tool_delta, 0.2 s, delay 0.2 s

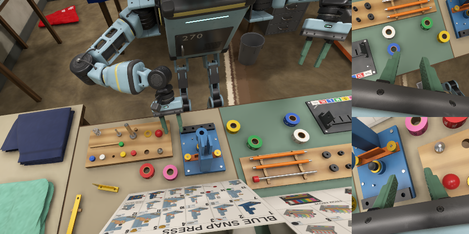R -69 639 345, 14 83 -54, -99 14 -3, 48. L 394 460 475, -20 85 -49, -93 -1 37, 36. Base. Camera 734, -8 84 53, 100 9 0

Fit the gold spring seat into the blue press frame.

R497564480460493554500 L500500500 B500500500
